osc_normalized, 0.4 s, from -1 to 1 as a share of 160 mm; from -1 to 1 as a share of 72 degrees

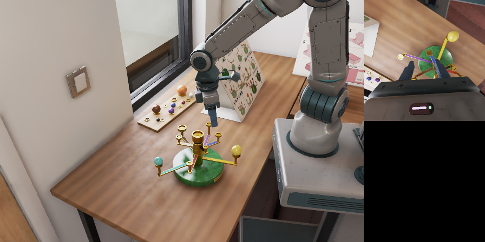R 394 9 184, -13 -5 -99, -24 97 -1, 54. Base. Camera 338 831 758, 16 -80 -58, -98 -17 -3

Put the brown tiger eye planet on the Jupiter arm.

[0.513, -0.469, -0.063, -0.001, -0.038, -0.156, 0.01, 0.000, 0.000, 0.000]
